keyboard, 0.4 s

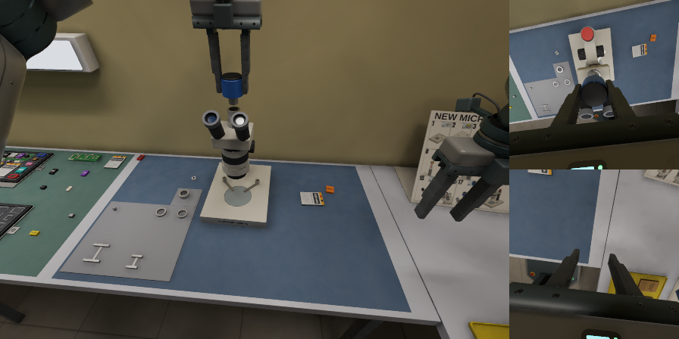R 377 367 289, 0 100 0, 100 0 -9, 60. L -52 197 519, 0 100 -1, 99 0 -11, 48. Base. Camera 580, 0 66 75, 100 0 0

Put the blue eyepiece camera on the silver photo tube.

L> f16 x10
